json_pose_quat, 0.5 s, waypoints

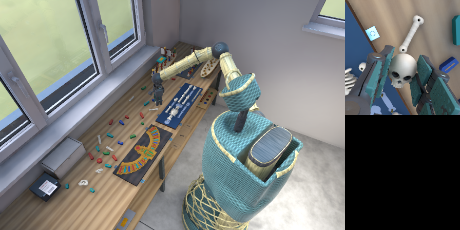R 781 -45 82, 1 1 -100, 93 -37 1, 36. Base. Camera -273 764 1348, 50 -46 -73, -67 -74 1
{"arm": {"position": [0.781, -0.045, 0.082], "rotation": [0.002, -0.826, -0.563, -0.009], "gripper": 0.036}, "base": [0.000, 0.000, 0.000]}

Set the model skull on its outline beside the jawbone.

{"arm": {"position": [0.636, -0.004, 0.081], "rotation": [0.004, -0.623, -0.782, -0.006], "gripper": 0.033}}
